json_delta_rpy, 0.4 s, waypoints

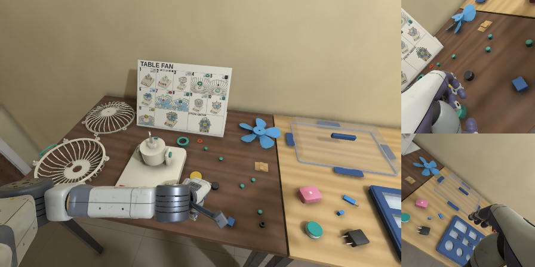R 279 -450 425, 0 0 -100, 100 0 0, 96, tips 15 -12 123, 21 106 124, 4 106 125, -13 107 122, -28 104 102. L 411 64 58, 0 -1 -100, -97 25 0, 21, tips 16 -22 106, 17 -72 107, 7 -44 74, -10 -40 66, -21 -39 59. Base. Head 10 44. Camera 131 14 637, 71 13 -69, 17 -98 0

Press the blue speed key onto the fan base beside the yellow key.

{"right": {"position": {"x": -0.1, "y": -0.1, "z": 0.0}}, "left": {"position": {"x": -9.1, "y": -89.0, "z": -11.9}, "rotation": {"roll": 0.0, "pitch": -0.1, "yaw": -5.7}, "grip": 0.23, "thumb": {"thumb_x": 0.0, "thumb_y": 0.1, "thumb_z": 0.0}, "index": {"index_x": -0.6, "index_y": -0.7, "index_z": 0.3}, "middle": {"middle_x": 0.0, "middle_y": -0.1, "middle_z": -0.2}, "ring": {"ring_x": 0.0, "ring_y": -0.1, "ring_z": -0.1}, "little": {"little_x": 0.0, "little_y": 0.0, "little_z": -0.2}}}
